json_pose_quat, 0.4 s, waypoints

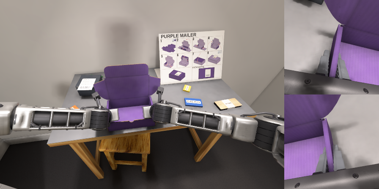R 517 -122 810, 69 0 -72, -1 -100 0, 9. L 523 90 806, 68 0 -74, 1 -100 0, 13. Base. Camera 119 -13 1298, 72 -11 -69, -15 -99 0
{"right": {"position": [0.517, -0.122, 0.810], "rotation": [0.001, 0.928, -0.003, 0.373], "gripper": 0.009}, "left": {"position": [0.523, 0.090, 0.806], "rotation": [0.001, -0.931, -0.004, -0.364], "gripper": 0.013}, "base": [0.000, 0.000, 0.000]}

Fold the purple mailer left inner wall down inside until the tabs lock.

{"right": {"position": [0.517, -0.122, 0.808], "rotation": [-0.003, 0.927, 0.003, 0.374], "gripper": 0.000}, "left": {"position": [0.523, 0.090, 0.808], "rotation": [0.000, -0.927, -0.003, -0.374]}}
